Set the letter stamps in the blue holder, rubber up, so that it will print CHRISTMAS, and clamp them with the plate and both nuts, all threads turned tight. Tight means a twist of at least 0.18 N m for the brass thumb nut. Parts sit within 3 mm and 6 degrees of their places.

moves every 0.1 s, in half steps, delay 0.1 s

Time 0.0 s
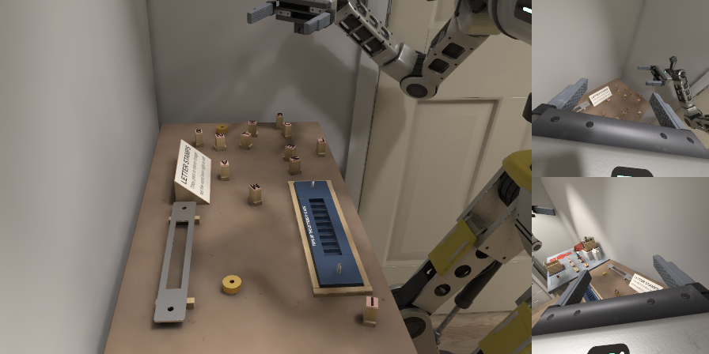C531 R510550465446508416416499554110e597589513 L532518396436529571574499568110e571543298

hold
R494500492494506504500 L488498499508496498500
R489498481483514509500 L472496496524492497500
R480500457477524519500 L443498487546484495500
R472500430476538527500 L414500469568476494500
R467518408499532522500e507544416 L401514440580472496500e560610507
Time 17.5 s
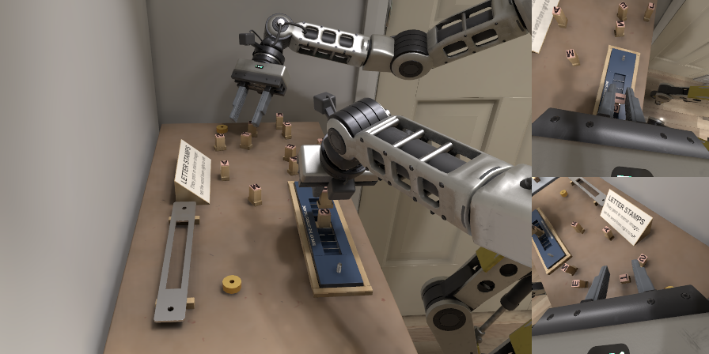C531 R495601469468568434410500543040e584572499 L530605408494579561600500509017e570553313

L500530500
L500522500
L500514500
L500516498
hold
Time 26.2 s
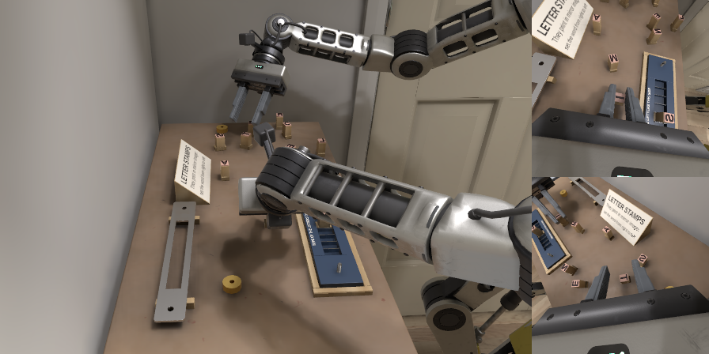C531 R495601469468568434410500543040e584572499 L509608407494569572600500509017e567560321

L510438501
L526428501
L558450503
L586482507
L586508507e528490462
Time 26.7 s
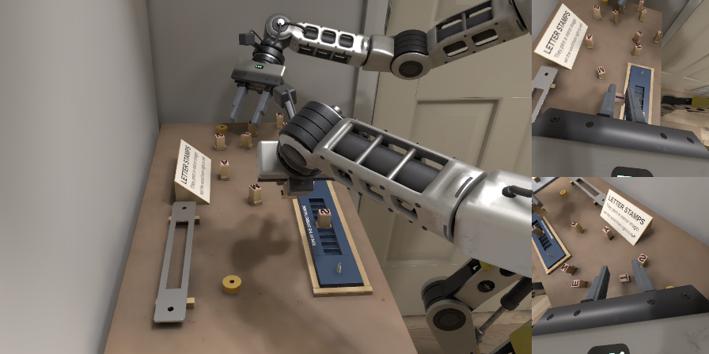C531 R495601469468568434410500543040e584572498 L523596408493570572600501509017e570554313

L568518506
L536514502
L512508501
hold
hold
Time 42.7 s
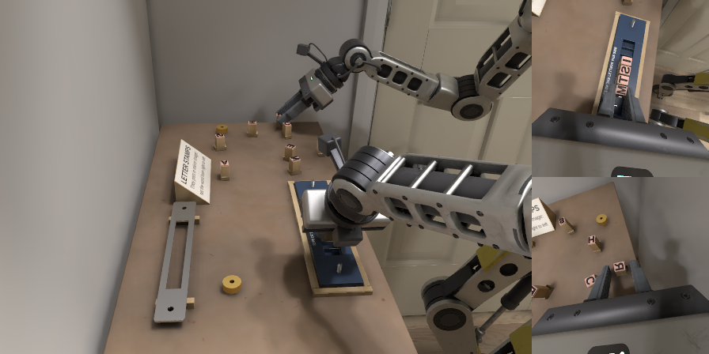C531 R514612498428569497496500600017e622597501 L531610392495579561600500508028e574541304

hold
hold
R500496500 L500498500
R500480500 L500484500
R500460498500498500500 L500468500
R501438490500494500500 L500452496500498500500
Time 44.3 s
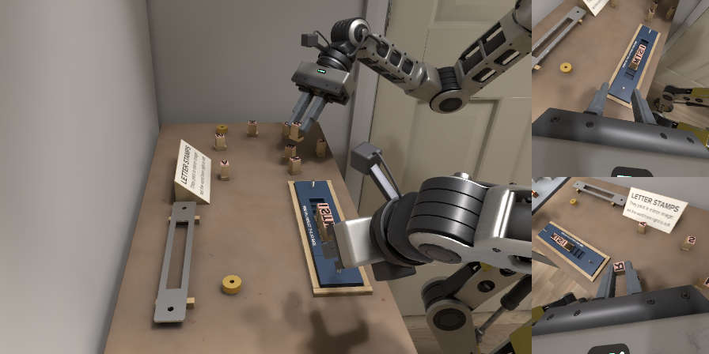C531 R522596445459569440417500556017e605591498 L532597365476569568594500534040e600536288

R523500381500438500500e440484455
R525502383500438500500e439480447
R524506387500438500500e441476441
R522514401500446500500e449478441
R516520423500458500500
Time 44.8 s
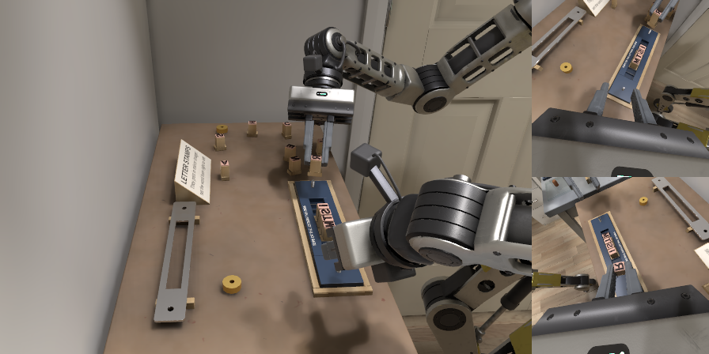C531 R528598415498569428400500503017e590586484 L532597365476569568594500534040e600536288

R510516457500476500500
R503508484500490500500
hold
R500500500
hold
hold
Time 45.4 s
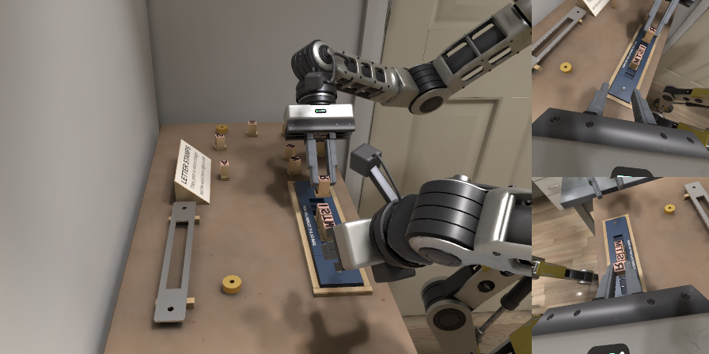C531 R530600409506569428400500491017e587584480 L532597365476569568594500534040e600536288

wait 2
R498504500
R498510498
R500524498
R500536500
R500538500
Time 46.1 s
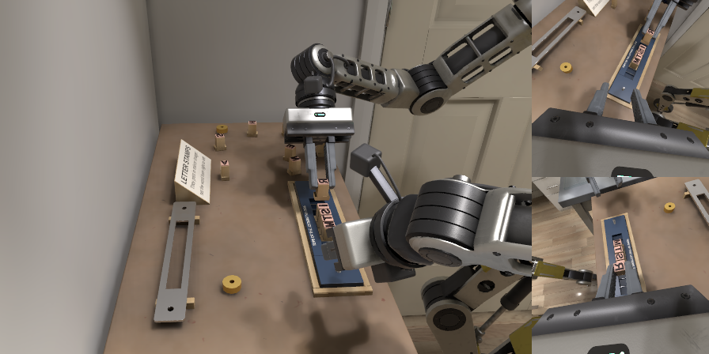C531 R530603408506569428400500491017e588585480 L532597365476569568594500534040e600536288

R500530500
R500522500
R500516500
R500510500
hold
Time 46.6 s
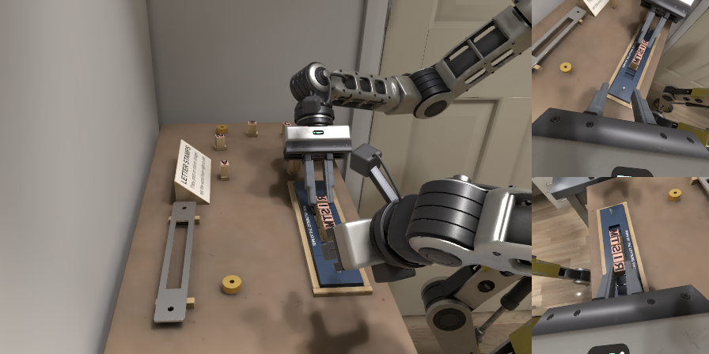C531 R530610408506569428400500491017e589587479 L532597365476569568594500534040e600536288

hold
R500500500500500500511
hold
hold
hold
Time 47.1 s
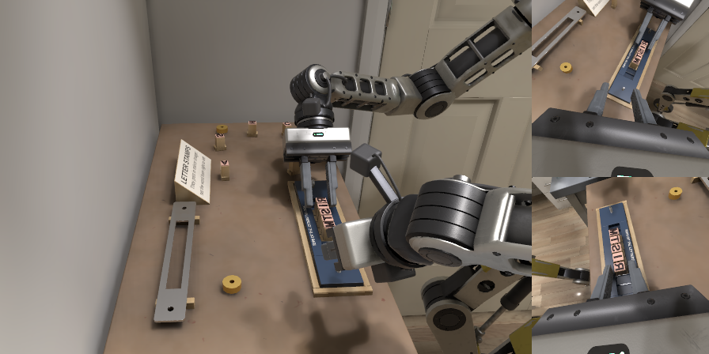C531 R530610408506569428400500491028e590587479 L532597365476569568594500534040e600536288

R500496500
R500484500
R500468502
R498452504500504500500
R496444508502510500512e494492504
R485460523508530500500
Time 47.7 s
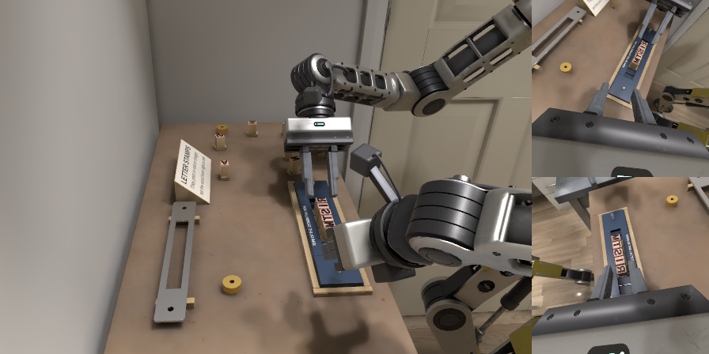C531 R529602409505569428400500494028e588585480 L532597365476569568594500534040e600536288

R474484541512550499500
R467500556514566497500
R466504564516572495500e523514519
R466504566519576491500e518512509
R466506568517578489500e508506502
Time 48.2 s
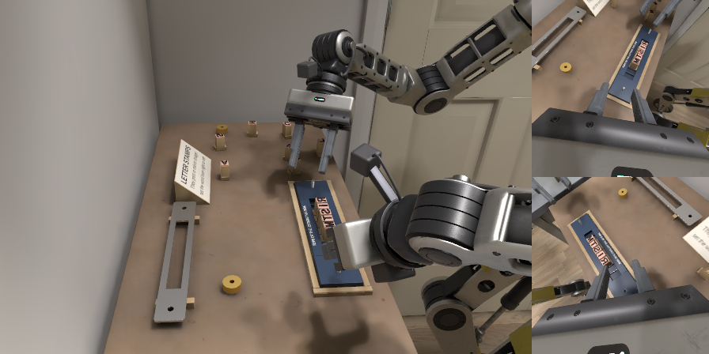C531 R522599422472578444411500545040e593588486 L532597365476569568594500534040e600536288

R468506568515578487500
R472506571513576485500e485484513 L498500504
R474504569511576485500e470464532 L489500517498492500500
R474504569509576482500e464450540 L478502533498482500500
R479504559505566484500e466450532 L469504548498472498500
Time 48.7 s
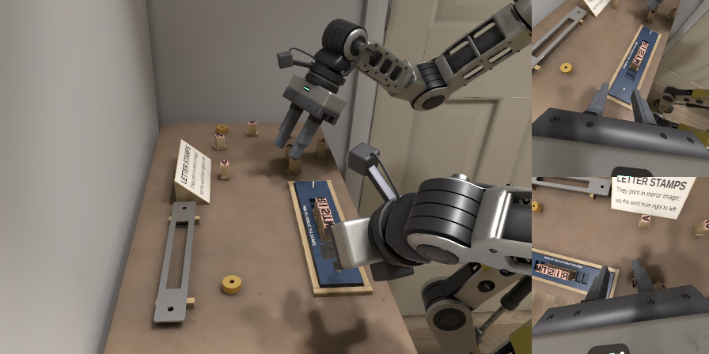C531 R514600441456588482462500593040e588582491 L530597368473570566593500537040e598536289

R483502549501556486500e471454524 L463504558496468498500
R487504545501552486500e473456519 L460502562496468498500
R487502545501552486500e475456515 L460502564498466498500
R488502543499552488500e475456513 L460504564498462498500
R487502545497554488500e475454511 L456502566498460498500
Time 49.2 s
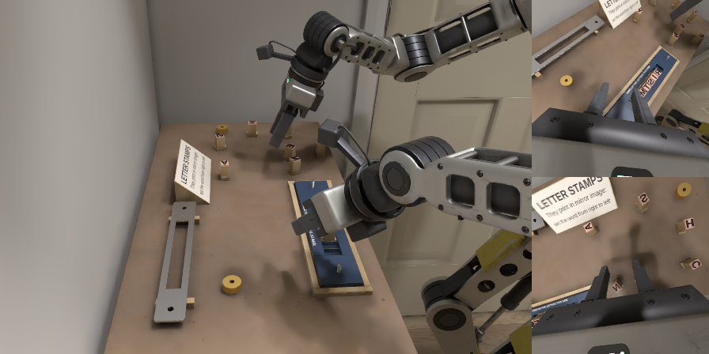C531 R510601454465594505514500599040e581569496 L520598384457572554578500562040e581538299

R485502553493562486500e476460503 L450502575498456498500
R483502557491570483500e476464495 L443504587498450498500
R481504559489576483500e477466489 L441504595498446498500
R481502559487578485500 L443504595498446496500
R481502557485576487500 L445506593498446496500
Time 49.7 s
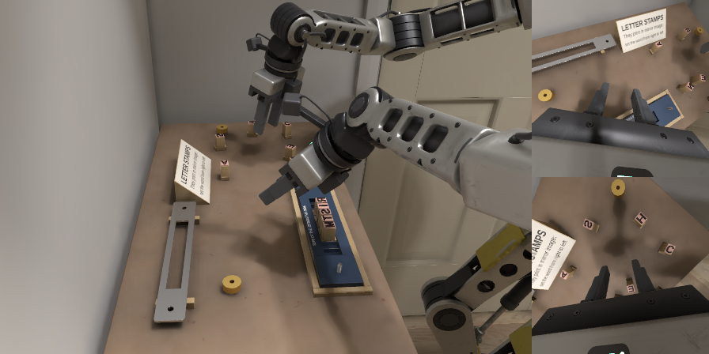C531 R505602469486598514570500571040e575560495 L506599407440575530545500589040e559546326

R481502555484574491500 L445506591498446496500
R481502553484572493500 L447504589498448494500
R481502549484568495500 L451504585498452494500
R484502537488552497500 L460504576500458496500
R489502523492534500500 L466504562500464498500
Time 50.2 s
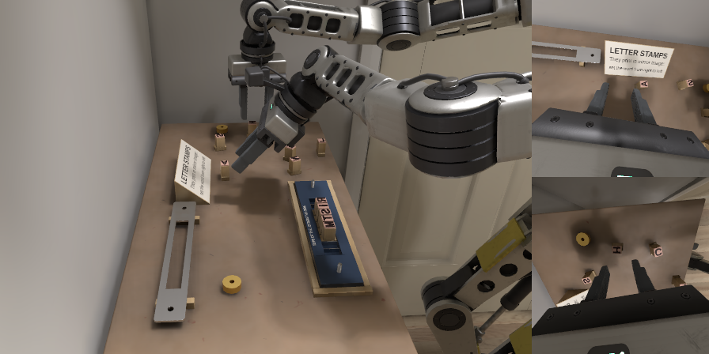C531 R500603483500600503599500513040e571553491 L492600431437578500500500600040e553549368

R493500514496520502500 L471504548500472498500
R498500508498510500500 L482502529500482498500
L491502512
L496500500500498500500
hold
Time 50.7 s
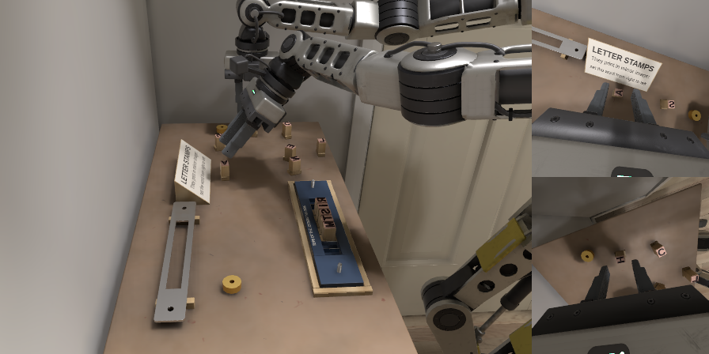C531 R499603486500600500600500499040e570552491 L487601440440579489482500598040e558548385

L498500500
hold
hold
L500512500
L500526502
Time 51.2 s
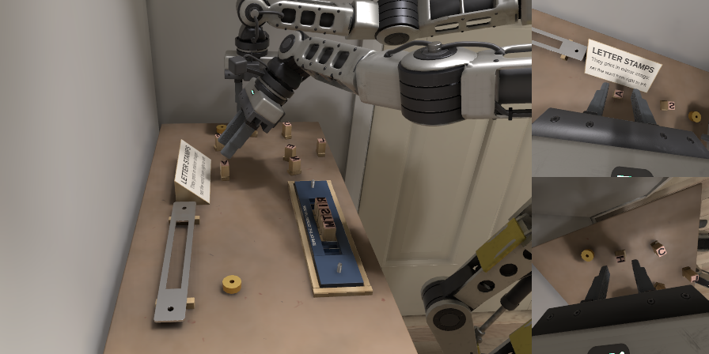C531 R499603485500600500600500500040e570552491 L487602440439579488482500598040e558549385

L502540502
L502546502500502500500
L500536500
L500524500
hold
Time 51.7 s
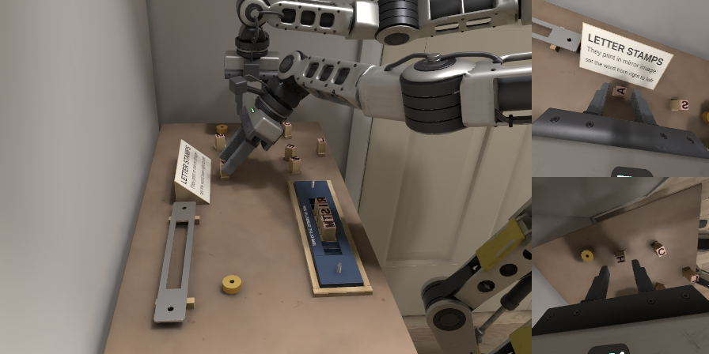C531 R499603486500600500600500500040e570552491 L487611440439579489482500598040e560553388

L500504500500500500474
hold
hold
hold
L500498500
L500482500
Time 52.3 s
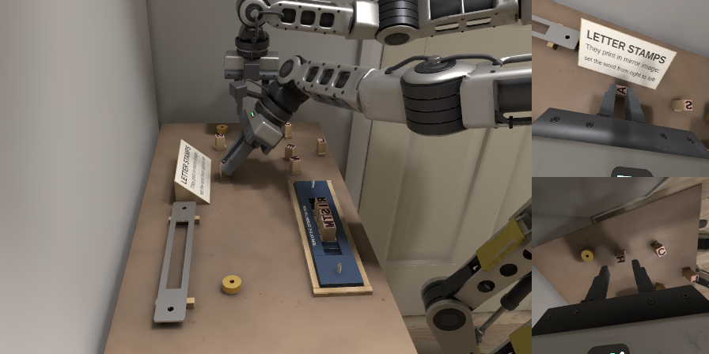C531 R499603486500600500600500500040e570552491 L487612440439579489482500598017e560553388

L500460498
L506438492500506500500
L513428483500516500500
L522446467500530500500
L533474454500542498500
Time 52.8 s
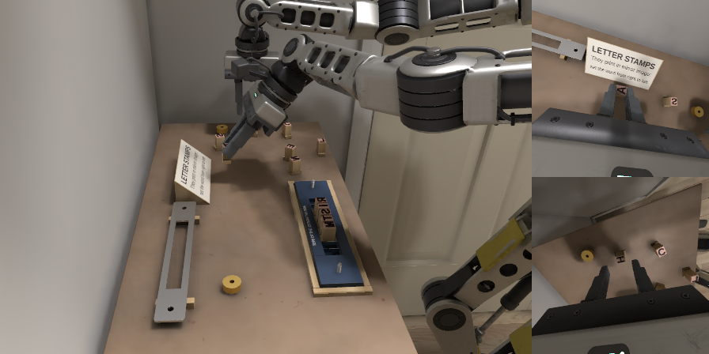C531 R499603486500600500600500500040e570552491 L490597437438578497494500600017e554548373

L543490444500552498500
L554496433500564498500
L567502420500574500500
L573504414500578500500
L575504414500580498500
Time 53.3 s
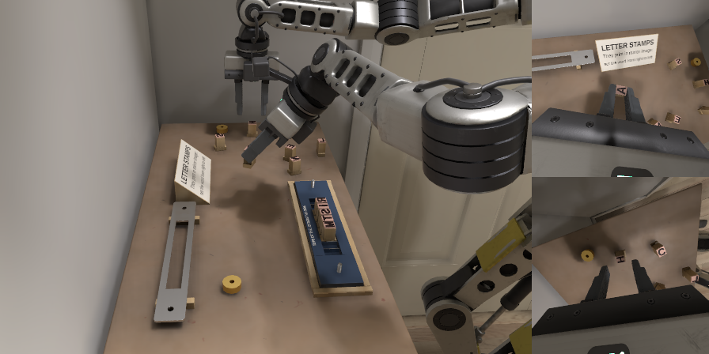C531 R499603486500600500600500500040e570552491 L503596420445579528545500589017e557547332

L571502420500576498500e559468375
L566500422500572500500e560458397
L564504423500568500500
L562508425500566498500
L558512431500562498500
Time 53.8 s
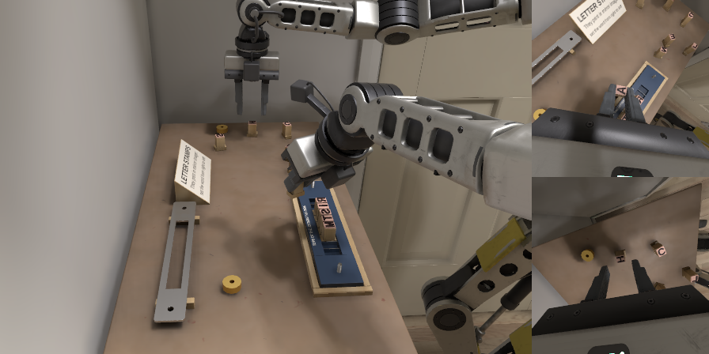C531 R499603486500600500600500500040e571552491 L522597399474579555591500542017e573540305

L549516441502554500500
L539518454502540500500
L519514475500520500500
hold
hold
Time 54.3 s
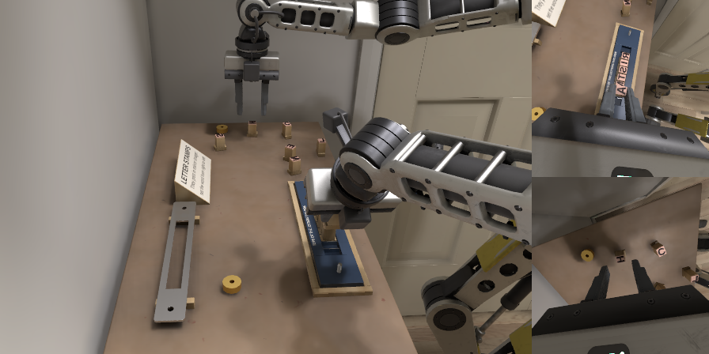C531 R499603485500600500600500500040e571552491 L531600387495579562600500508017e580541300

hold
L500504502
L500510504
L500524504
L500536502
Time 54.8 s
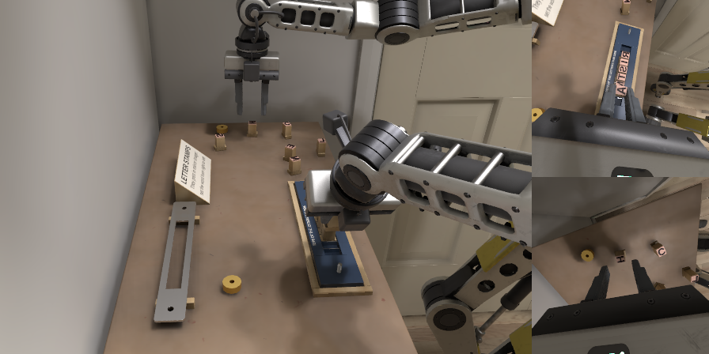C531 R499603486500600500600500500040e571552491 L531602388495579561600500509017e579542300

L502538500
L502530500
L500522498
L498516500
L500510500
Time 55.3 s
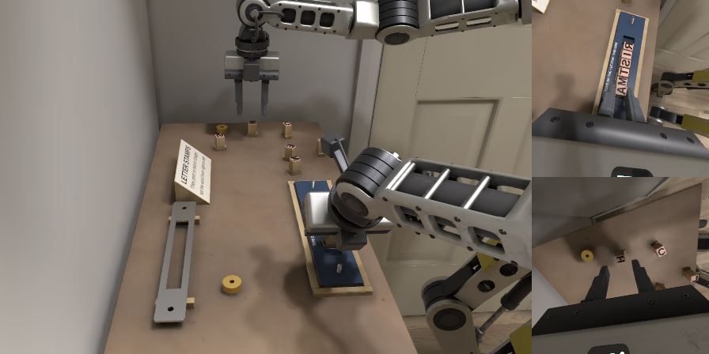C531 R499603486500600500600500500040e571552491 L531610388495579561600500509017e579545301

hold
hold
hold
R500512500
R500526502
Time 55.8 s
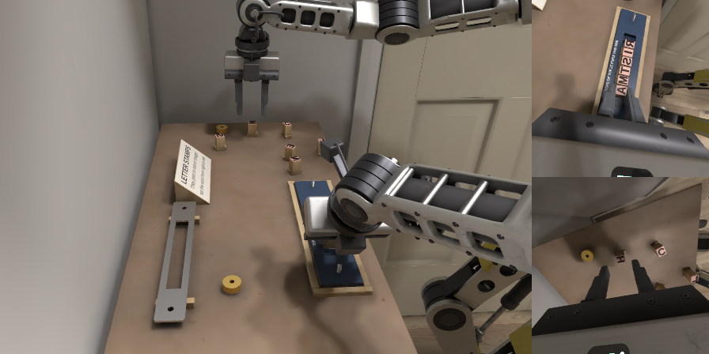C531 R499603486500600500600500499040e571552490 L531610388495579561600500509017e579545301

R502540502
R504546502
R502538502
R500522500
R500510500
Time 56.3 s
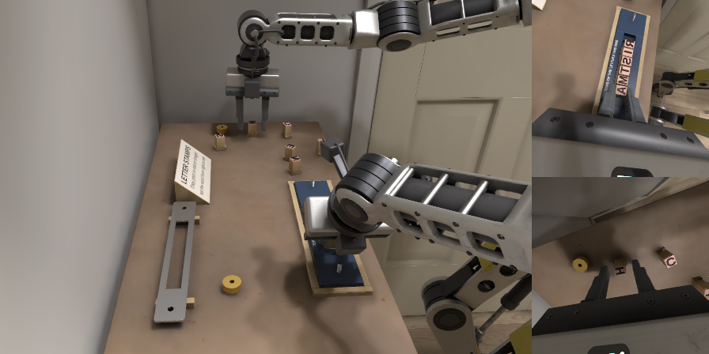C531 R499613486500600500600500499040e571555489 L532610388495579561600500509017e579545301

R500504500500500500474 L500500500500500500511
hold
hold
hold
R500496500 L500498500
R500480500 L500484500
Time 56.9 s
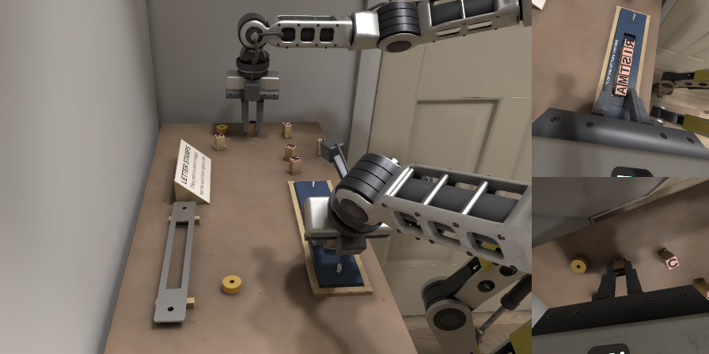C531 R499613486500600500600500500017e571555489 L532610388495579561600500509028e579545301

R500460500 L500468500
R502438496500494500500 L498450496500498500500
R507428486500482500500 L499444486502494500518
R514446469500460500500 L500456458508486500500
R521474451500440500500 L502476426514476501500
